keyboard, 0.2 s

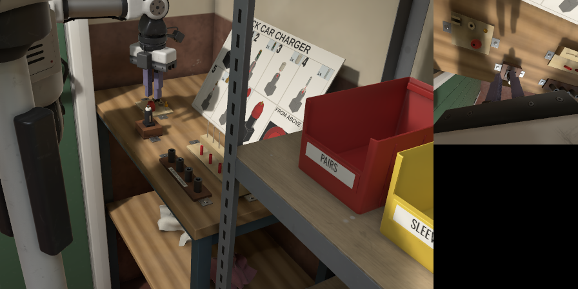R -140 495 1127, 0 100 -2, 87 0 -50, 18. Base. Camera 1447, 2 49 87, 100 -5 0

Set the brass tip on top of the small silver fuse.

> d11 f11 w41
